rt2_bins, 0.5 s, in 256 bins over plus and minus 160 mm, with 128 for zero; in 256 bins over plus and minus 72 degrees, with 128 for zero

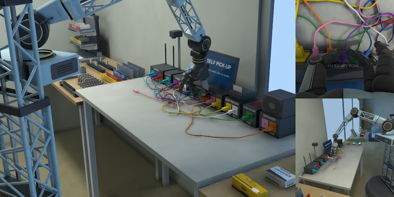R 763 -333 57, 16 11 -98, 33 93 16, 14, tips 0 -20 174, 30 95 176, 0 17 177, -30 96 176. Base. Camera -932 -1194 705, 78 53 -33, 55 -83 -4

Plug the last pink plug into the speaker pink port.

0 109 165 172 127 130 148 222 128 127 130 128 146 117 128 130 129 128 145 119 128 128 128
